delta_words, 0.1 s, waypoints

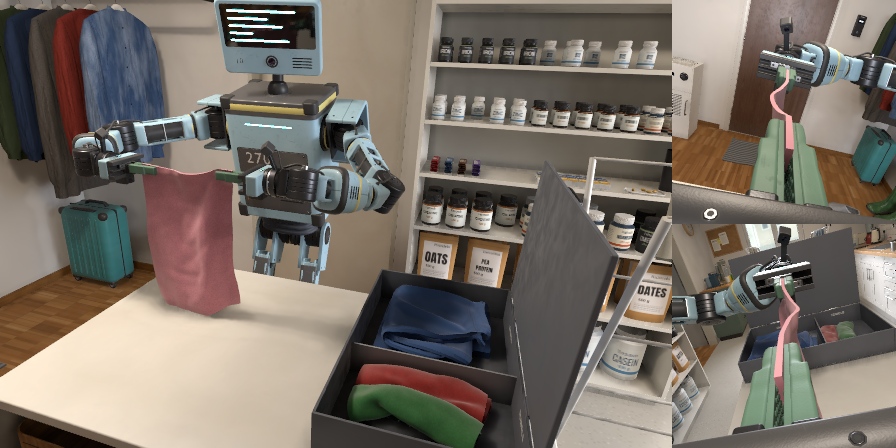R -456 276 1099, 95 1 -31, -31 1 -95, 3. L -265 266 1033, -95 -1 30, 30 -3 95, 3. Base. Camera 1467, 1 35 94, 100 -4 0

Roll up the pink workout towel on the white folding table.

R left 1 down 39 away 1 tipnear 1 close 3 L down 40 away 1 tipnear 1 tipleft 1 close 2 B500500500
